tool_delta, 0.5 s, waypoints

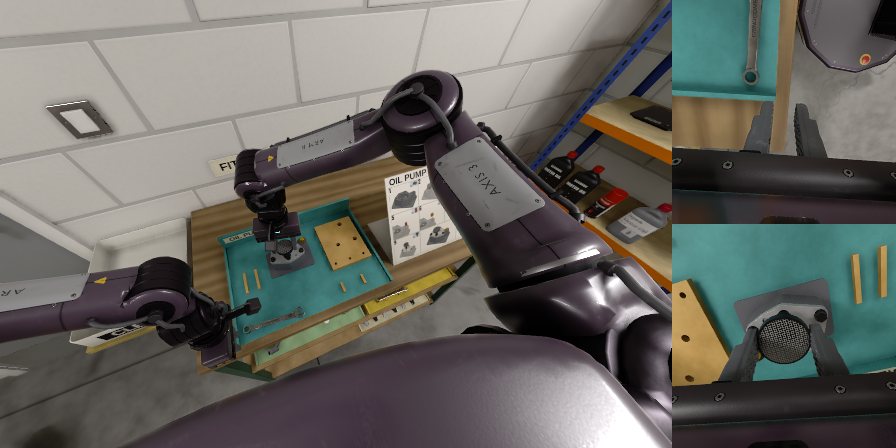R -147 552 339, 0 100 0, -98 0 -21, 48. L -238 591 100, 0 100 0, 37 0 -93, 20. Base. Camera 1489, 0 79 61, 100 0 0

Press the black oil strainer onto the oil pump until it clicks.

R500501512500500500490 L500500500500500500500 B500500500
